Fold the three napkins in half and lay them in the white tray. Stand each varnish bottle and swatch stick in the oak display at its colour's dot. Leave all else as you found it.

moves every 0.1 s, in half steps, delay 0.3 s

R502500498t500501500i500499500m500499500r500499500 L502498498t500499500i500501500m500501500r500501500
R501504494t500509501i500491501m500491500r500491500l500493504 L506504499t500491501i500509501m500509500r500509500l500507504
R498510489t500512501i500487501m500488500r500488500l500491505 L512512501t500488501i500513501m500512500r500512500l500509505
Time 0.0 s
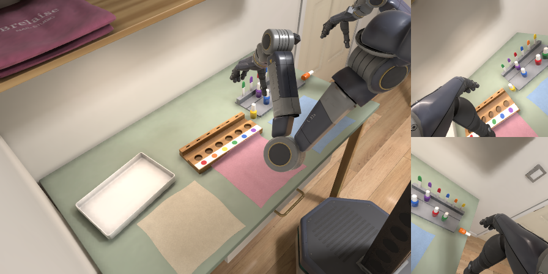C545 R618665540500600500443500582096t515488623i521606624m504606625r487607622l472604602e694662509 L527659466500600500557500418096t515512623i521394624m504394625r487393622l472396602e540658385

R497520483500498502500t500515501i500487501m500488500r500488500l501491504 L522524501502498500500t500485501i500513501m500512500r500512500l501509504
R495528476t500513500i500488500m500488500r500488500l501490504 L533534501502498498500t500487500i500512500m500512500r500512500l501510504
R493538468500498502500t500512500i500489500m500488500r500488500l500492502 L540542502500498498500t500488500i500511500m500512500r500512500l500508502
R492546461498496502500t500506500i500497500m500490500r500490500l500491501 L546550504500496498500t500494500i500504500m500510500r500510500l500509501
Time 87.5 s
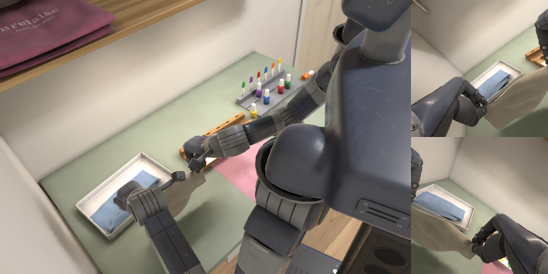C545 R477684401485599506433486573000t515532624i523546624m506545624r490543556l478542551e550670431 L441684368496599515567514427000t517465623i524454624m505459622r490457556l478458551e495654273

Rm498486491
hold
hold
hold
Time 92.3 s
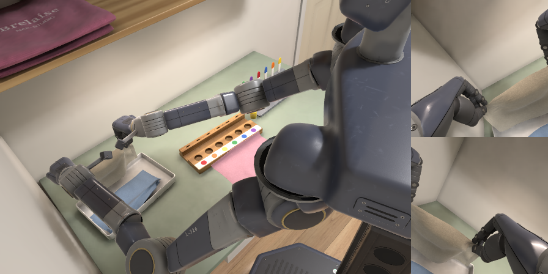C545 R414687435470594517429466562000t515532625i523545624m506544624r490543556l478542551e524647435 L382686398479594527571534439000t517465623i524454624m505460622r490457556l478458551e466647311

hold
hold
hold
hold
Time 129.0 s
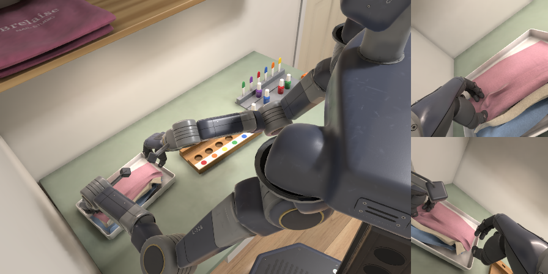C545 R444693416485599505425485565021t515529624i524565625m506565625r490540566l479539560e541666430 L401719387508600497575492435024t515472624i524434625m506434625r490460566l479461560e470654316

Lt500497500i500505500m500505500
Lt500496500i500506500m500505500
Li500506500m500505500
Lt500496500i500506500m500505500
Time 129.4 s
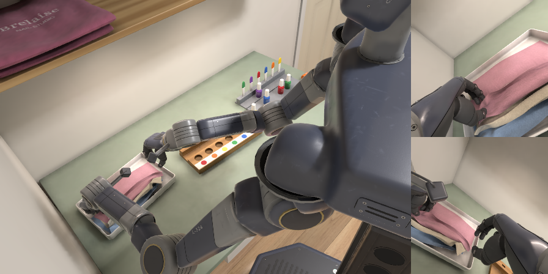C545 R444693416485599505425485565021t515529624i524565625m506565625r490540566l479539560e541666430 L401719387508600497575492435013t515468624i524440626m506440625r490460566l479461560e470654316

Lt500496500i500506499m500505500
Lt500496500i499507499m500505500
Lt500494500i499506499m500505500
Lt500493500m500505500
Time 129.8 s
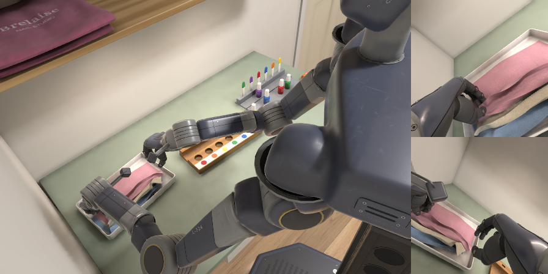C545 R444693416485599505425485565021t515529624i524565625m506565625r490540566l479539560e541666430 L401719387508600497575492435003t515464624i524446626m506446625r490460566l479461560e470654316

Lt501489497i498506498m499505498
Lt502474490i496513495m498512493r500500498l500499498
Lt504462482i493519492m497518489r500500497l501500497
Lt505460479i493519490m499519488r500500497l501500497
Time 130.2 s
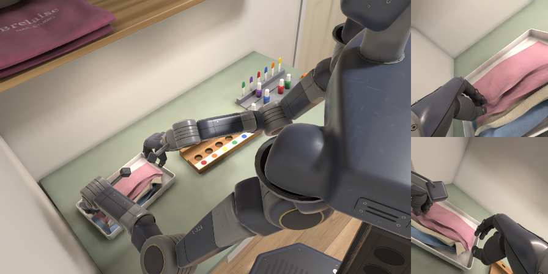C545 R444693416485599505425485565021t515529624i524565625m506565625r490540566l479539560e541666430 L401719387508600497575492435000t515465626i525450626m507450627r490460566l479461560e470653316

Li492517492r500500497l501499497
Lt505459479r500500497l501500498
Li493518491r500500497l500500498
Lr500500497l500500498
